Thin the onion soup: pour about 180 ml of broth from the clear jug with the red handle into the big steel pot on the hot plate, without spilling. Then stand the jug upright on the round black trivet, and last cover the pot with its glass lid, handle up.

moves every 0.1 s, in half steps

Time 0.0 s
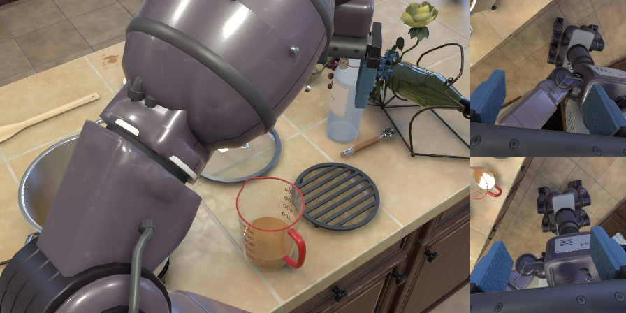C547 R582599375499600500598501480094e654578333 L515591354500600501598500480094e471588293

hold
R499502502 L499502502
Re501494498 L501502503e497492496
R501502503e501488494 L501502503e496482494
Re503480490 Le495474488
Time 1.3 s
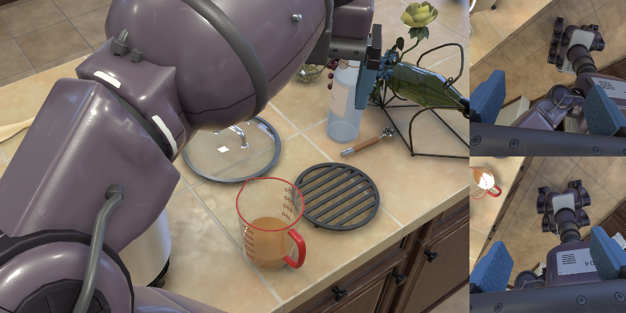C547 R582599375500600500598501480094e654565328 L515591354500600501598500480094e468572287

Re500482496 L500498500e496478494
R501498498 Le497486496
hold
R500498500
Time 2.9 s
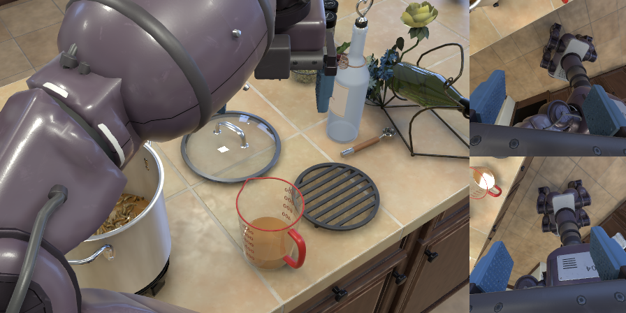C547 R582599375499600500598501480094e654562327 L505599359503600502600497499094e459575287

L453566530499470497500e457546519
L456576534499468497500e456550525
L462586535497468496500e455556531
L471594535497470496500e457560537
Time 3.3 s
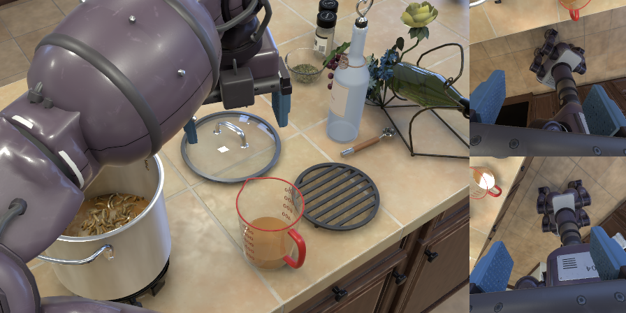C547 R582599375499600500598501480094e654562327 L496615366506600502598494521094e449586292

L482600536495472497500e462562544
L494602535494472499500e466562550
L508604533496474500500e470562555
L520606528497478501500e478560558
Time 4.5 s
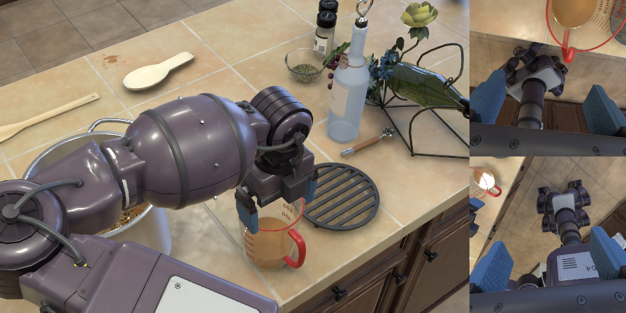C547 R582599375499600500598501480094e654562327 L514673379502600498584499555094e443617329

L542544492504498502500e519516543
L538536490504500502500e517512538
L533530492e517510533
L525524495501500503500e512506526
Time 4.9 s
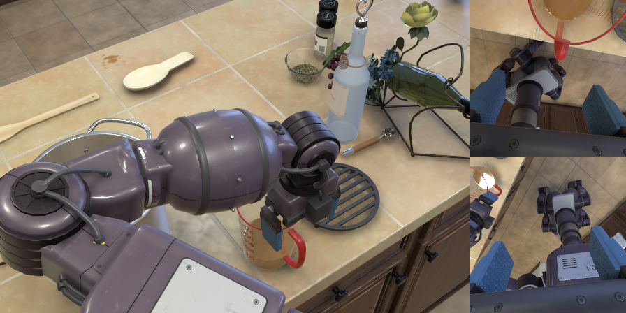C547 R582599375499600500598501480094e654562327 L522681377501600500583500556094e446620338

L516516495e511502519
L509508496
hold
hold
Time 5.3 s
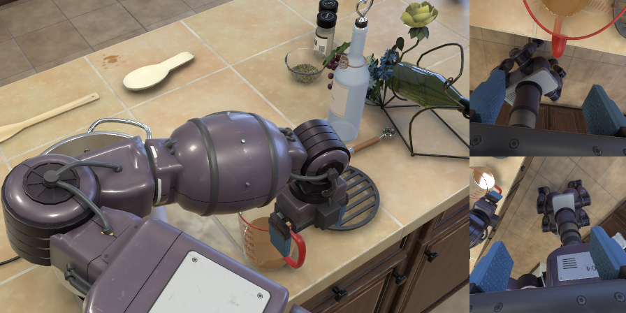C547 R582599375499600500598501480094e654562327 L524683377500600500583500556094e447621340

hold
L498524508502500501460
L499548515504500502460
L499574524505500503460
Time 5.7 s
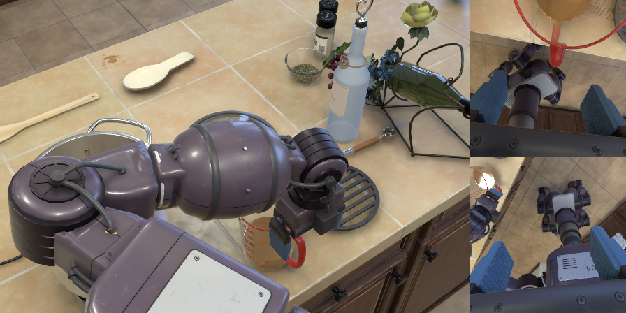C547 R582599375499600500598501480094e654562327 L524690379499600501583500556083e448623342

L498582526505500503460
L497576519505500503466
L499558511
L500544504
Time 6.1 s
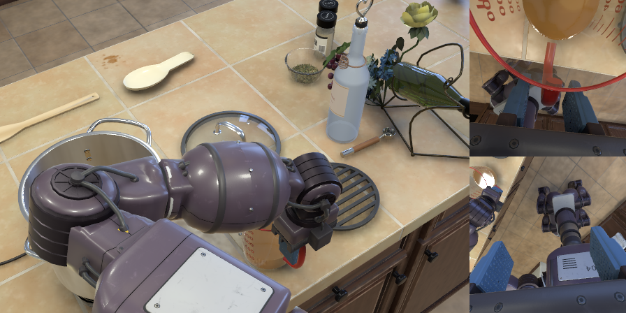C547 R582599375499600500598501480094e654562327 L524704382497600504583500556041e450631346

L499534502
L499520502
L500506500
hold
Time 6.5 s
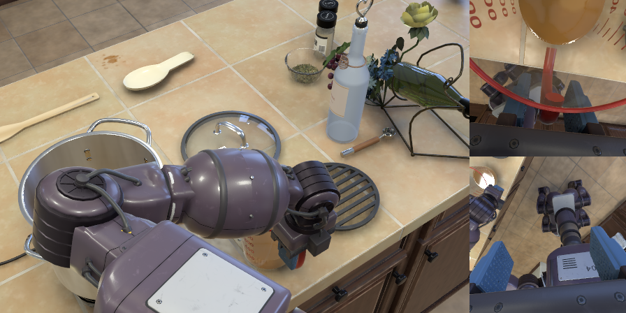C547 R582599375499600500598501480094e654562327 L524708383497600504583500556041e450633347

hold
L500500500500502500460
L500500500500502500460
L500500500500500500460
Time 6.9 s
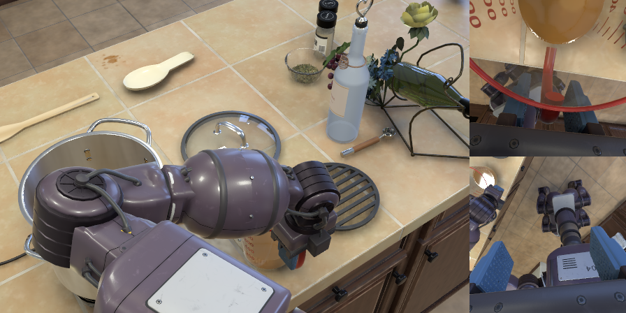C547 R582599375499600500598501480094e654562327 L524708383497600504583500555041e450633347

hold
L500500500500500500463
hold
hold
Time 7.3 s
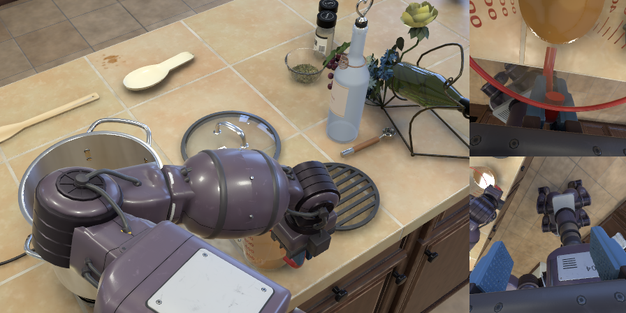C547 R582599375499600500598501480094e654562327 L524708382497600505583500555010e450633347

hold
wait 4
L500474500
L500444500500498500500
L500410504500492500500
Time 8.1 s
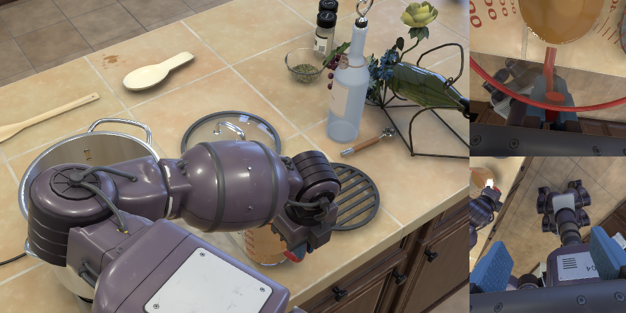C547 R582599375499600500598501480094e654562327 L524703382498600503583500556010e449631346

Re500500500 L501390503498486499500e496448482
L503390504496476496500e496448480
L503400504494468495500
L503410504493464492500
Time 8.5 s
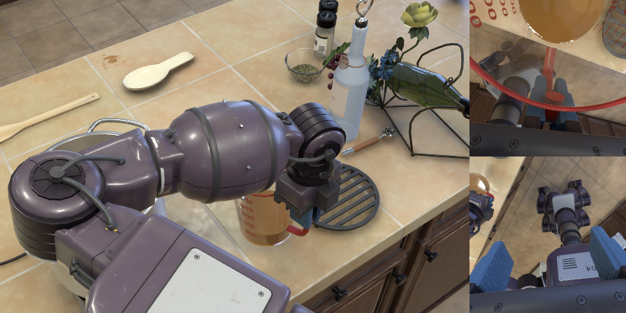C547 R582599375499600500598501480094e654562327 L524679383502600497570501571010e448621342

L504412504493462492500
L504412506494462490500
L504412506496464491500
L497414505495464488500
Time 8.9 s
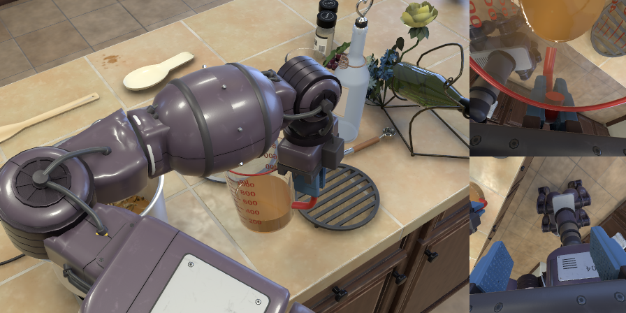C547 R582599375499600500598501480094e654562327 L525661383511599493549500587010e448616339

L493420505494466486500
L482426509493468483500
L472432511494470481500
L461438512494472477500
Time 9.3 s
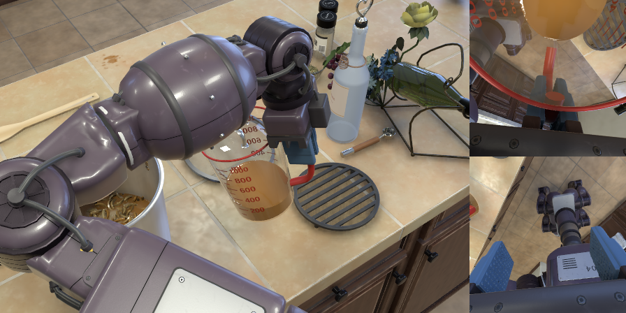C547 R582599375499600500598501480094e654562327 L521647385527596492527500596010e445612332

L453446513496474473500
L444454514495478470500
L436462515495480470500
L431466517496482469500
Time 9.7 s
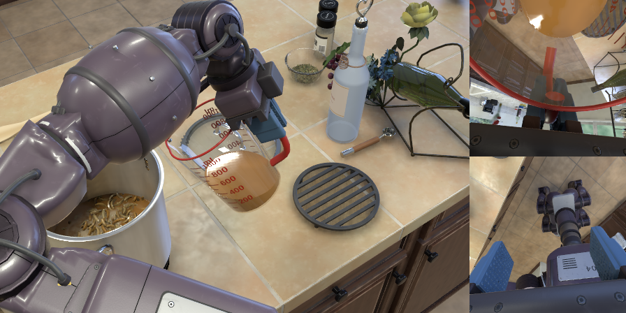C547 R582599375499600500598501480094e654562327 L509638388550587494512500599010e441610319

L429470516496484467500
L429470516497486465500
L428470518499484466500
L428470518499484466500
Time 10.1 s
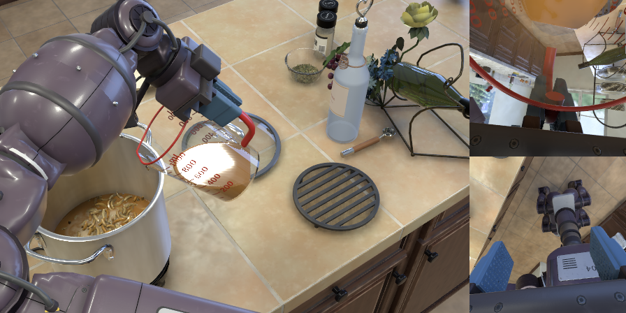C547 R582599375499600500598501480094e654562327 L494632392571570500500500600010e439607309

L431472517500486469500
L446478513501490476500
L464484509501492485500
L483492503499496493500
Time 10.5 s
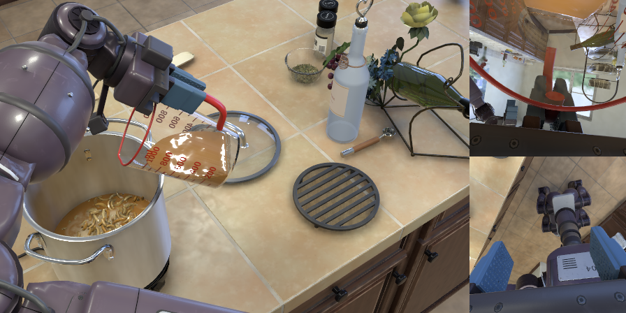C547 R582599375499600500598501480094e654562327 L484628394581558505494500600010e439607306

L496496500
hold
hold
hold
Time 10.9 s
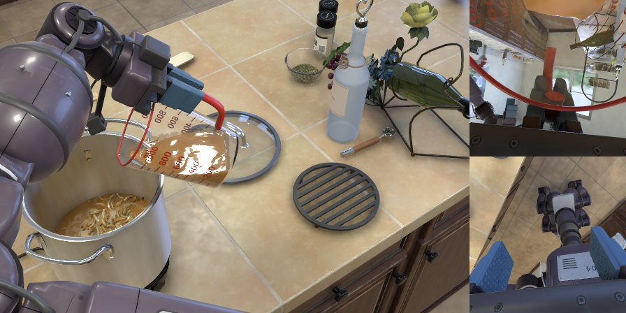C547 R582599375499600500598501480094e654562327 L484628394581558505494500600010e439607305

hold
hold
hold
hold
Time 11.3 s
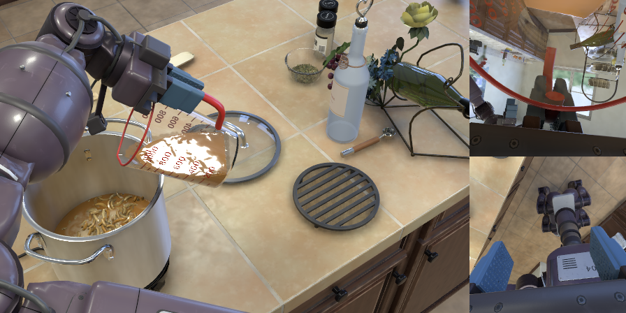C547 R582599375499600500598501480094e654562327 L484628394581558505494500600010e439607305

hold
hold
hold
hold
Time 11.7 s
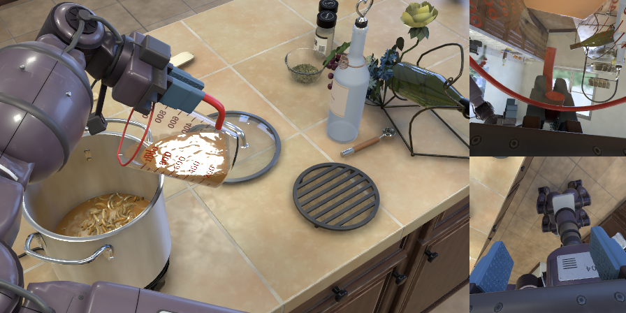C547 R582599375499600500598501480094e654562327 L484628394581558505494500600010e439607305

hold
hold
hold
hold
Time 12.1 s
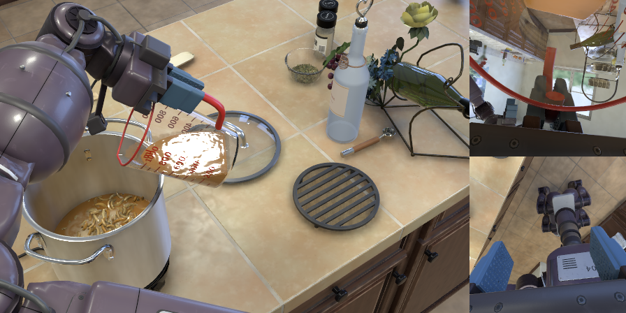C547 R582599375499600500598501480094e654562327 L484628394581558505494500600010e439607305

hold
hold
L494496499502500492500
L488496501503498486500
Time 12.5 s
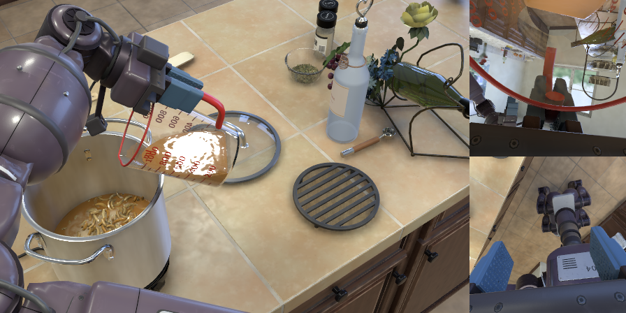C547 R582599375499600500598501480094e654562327 L483627394584555505494500600010e439607305

L485498499503498486500e496508494
L485500499500500487500
L486498497500500487500
L485500499500500487500
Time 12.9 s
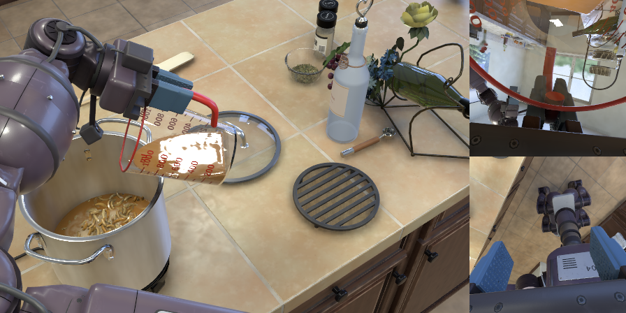C547 R582599375499600500598501480094e654562327 L480628394588547506493500600010e438608304

L486498497502500487500
L487498498502500487500
L487500498501500489500
L487500500499500488500
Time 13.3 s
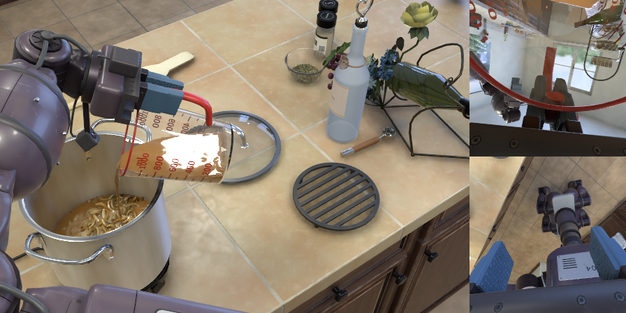C547 R582599375499600500598501480094e654562327 L477628394592538507493500600010e438608304

L487500500499500488500
L487500498501500489500
L489498499503500490500
L489498499501500489500
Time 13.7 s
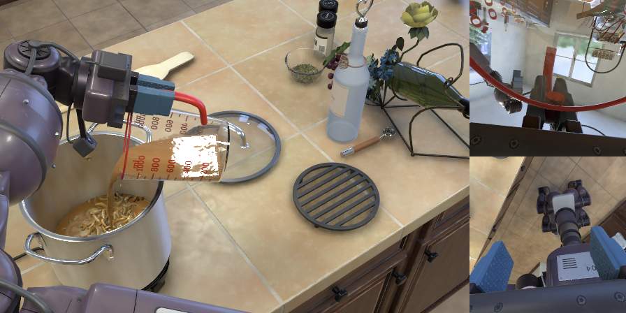C547 R582599375499600500598501480094e654562327 L475628394595531507493499600010e438608304

L489498499500500491500
L489498499500500491500
L492496498500500491500
L492496498501500494500
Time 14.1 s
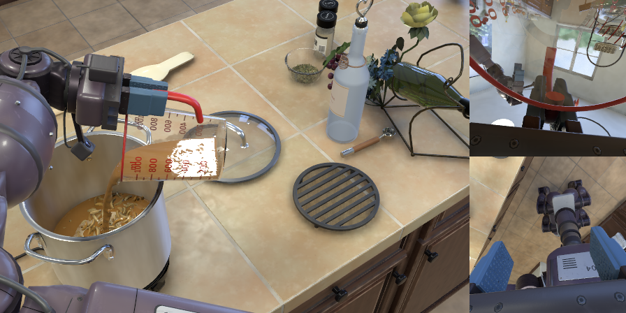C547 R582599375499600500598501480094e654562327 L473627393597524507493500600010e438609304

L494496499500500496500
L498498499
hold
hold
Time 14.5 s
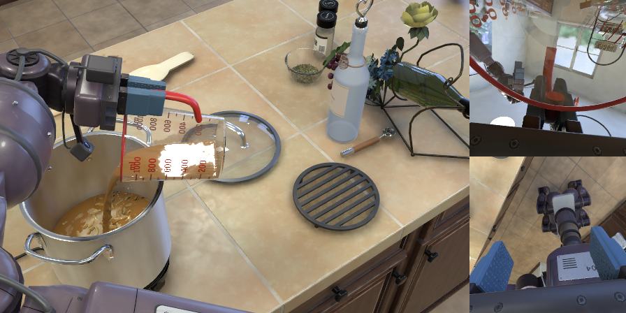C547 R582599375499600500598501480094e654562327 L472627393597523507493500600010e438609305

hold
hold
hold
hold
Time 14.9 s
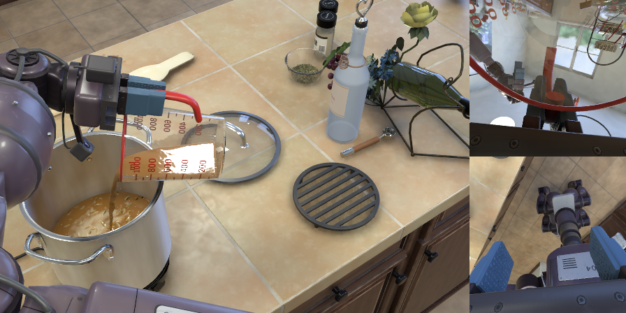C547 R582599375499600500598501480094e654562327 L472627393597523507493500600010e438609304

hold
hold
hold
L502500501500500500500
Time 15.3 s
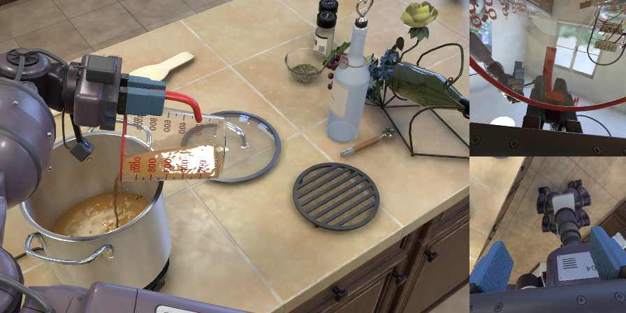C547 R582599375499600500598501480094e654562327 L472627393597523507493500600010e438609304

L511500501500500509500
L522502500499500520500
L533500501497500528500
L539498502497500532500
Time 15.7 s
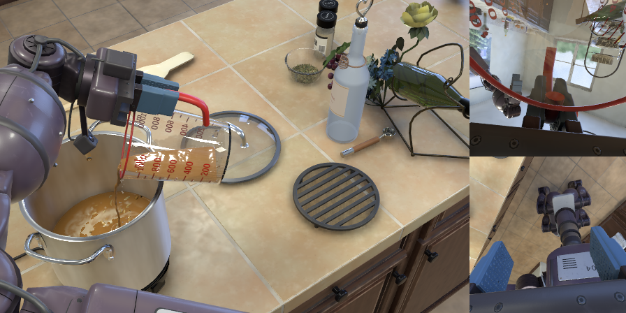C547 R582599375499600500598501480094e654562327 L477628394592538506493500600010e438608304

L539496502498500535500
L535496502499502533500
L528498503499502529500
L520498501499500520500
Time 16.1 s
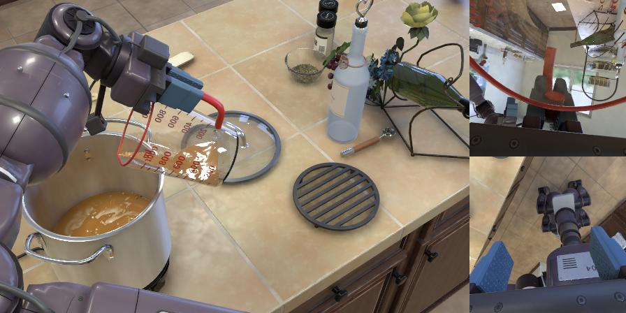C547 R582599375499600500598501480094e654562327 L484627394581558505494500600010e439608305

L511498501499498511500
hold
hold
hold
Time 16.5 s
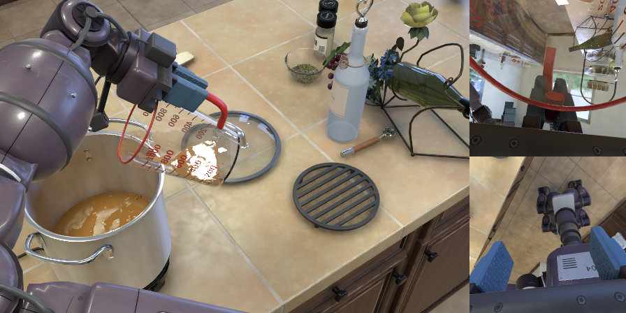C547 R582599375499600500598501480094e654562327 L485627394579561506493500600010e439607306

hold
hold
hold
hold
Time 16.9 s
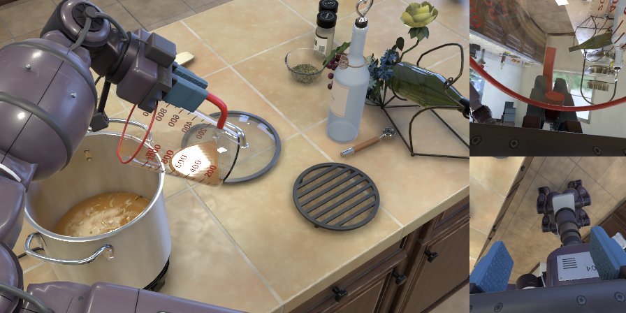C547 R582599375499600500598501480094e654562327 L485627394579561506493500600010e439607306

L503500499501502503500
L516506499500502509500
L536514500500504518500
L557522502498506526500
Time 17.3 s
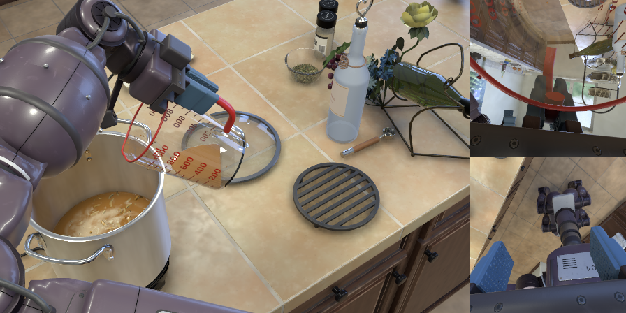C547 R582599375499600500598501480094e654562327 L490630394574568504495499600010e439608307

L571528502499508533500
L575530502500510536500
L572528503500510536500
L572528503500508536500
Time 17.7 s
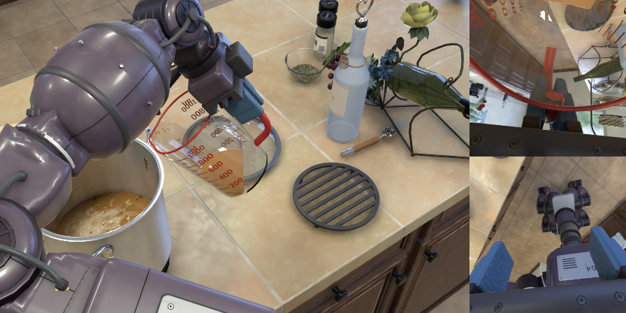C547 R582599375499600500598501480094e654562327 L505636395554584499501500600010e441609317

L574532504500508536500
L579536508503510535500
L583542513503512535500e539510591
L584548520502514532500
